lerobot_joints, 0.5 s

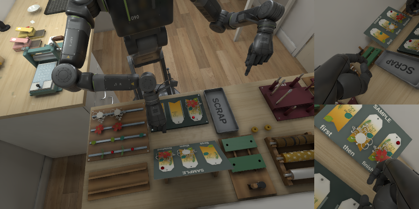R joints 66 28 -89 103 28 -78 85, 487 -63 47, 3 0 -100, 100 -5 3, 12, tips 17 28 106, 17 67 108, 7 44 74, -10 40 65, -22 39 59. L joints 1 38 31 114 74 -85 -32, 392 384 162, 23 -16 -96, -80 54 -28, 0, tips 33 -78 94, 29 -110 122, 6 -40 64, -10 -38 59, -22 -38 55. Torso joints 374. Base. Camera 786 -104 747, -50 6 -86, 28 96 -9
{"right_j1.pos": 66.0, "right_j2.pos": 28.1, "right_j3.pos": -89.2, "right_j4.pos": 102.6, "right_j5.pos": 28.1, "right_j6.pos": -78.4, "right_j7.pos": 84.7, "right_grip.pos": 13, "right_thumb_x.pos": 17.4, "right_thumb_y.pos": 27.7, "right_thumb_z.pos": 106.4, "right_index_x.pos": 17.2, "right_index_y.pos": 66.6, "right_index_z.pos": 108.0, "right_middle_x.pos": 6.7, "right_middle_y.pos": 43.6, "right_middle_z.pos": 74.1, "right_ring_x.pos": -9.9, "right_ring_y.pos": 39.9, "right_ring_z.pos": 65.1, "right_little_x.pos": -21.7, "right_little_y.pos": 39.1, "right_little_z.pos": 58.7, "left_j1.pos": 0.7, "left_j2.pos": 37.5, "left_j3.pos": 31.0, "left_j4.pos": 114.3, "left_j5.pos": 74.4, "left_j6.pos": -85.1, "left_j7.pos": -32.4, "left_grip.pos": 0, "left_thumb_x.pos": 32.9, "left_thumb_y.pos": -77.6, "left_thumb_z.pos": 94.1, "left_index_x.pos": 29.0, "left_index_y.pos": -109.8, "left_index_z.pos": 121.5, "left_middle_x.pos": 5.7, "left_middle_y.pos": -39.9, "left_middle_z.pos": 64.1, "left_ring_x.pos": -9.8, "left_ring_y.pos": -38.1, "left_ring_z.pos": 58.9, "left_little_x.pos": -21.9, "left_little_y.pos": -37.6, "left_little_z.pos": 54.8, "t1.pos": 373.8, "forward.pos": 0.0, "left.pos": 0.0, "turn_left.pos": 0.0}

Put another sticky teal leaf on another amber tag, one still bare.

{"right_j1.pos": 65.5, "right_j2.pos": 45.8, "right_j3.pos": -89.6, "right_j4.pos": 108.0, "right_j5.pos": 29.1, "right_j6.pos": -64.9, "right_j7.pos": 76.3, "right_grip.pos": 13, "right_thumb_x.pos": 17.4, "right_thumb_y.pos": 27.6, "right_thumb_z.pos": 106.4, "right_index_x.pos": 17.1, "right_index_y.pos": 66.4, "right_index_z.pos": 108.0, "right_middle_x.pos": 6.6, "right_middle_y.pos": 43.7, "right_middle_z.pos": 74.2, "right_ring_x.pos": -9.9, "right_ring_y.pos": 40.6, "right_ring_z.pos": 66.3, "right_little_x.pos": -20.7, "right_little_y.pos": 39.1, "right_little_z.pos": 60.0, "left_j1.pos": 0.7, "left_j2.pos": 37.5, "left_j3.pos": 31.0, "left_j4.pos": 114.3, "left_j5.pos": 74.4, "left_j6.pos": -85.1, "left_j7.pos": -32.4, "left_grip.pos": 0, "left_thumb_x.pos": 32.9, "left_thumb_y.pos": -77.6, "left_thumb_z.pos": 94.1, "left_index_x.pos": 29.2, "left_index_y.pos": -109.4, "left_index_z.pos": 121.2, "left_middle_x.pos": 5.8, "left_middle_y.pos": -39.9, "left_middle_z.pos": 64.4, "left_ring_x.pos": -9.8, "left_ring_y.pos": -38.1, "left_ring_z.pos": 58.9, "left_little_x.pos": -21.7, "left_little_y.pos": -37.7, "left_little_z.pos": 54.9, "t1.pos": 373.9, "forward.pos": 0.1, "left.pos": 0.0, "turn_left.pos": 0.0}
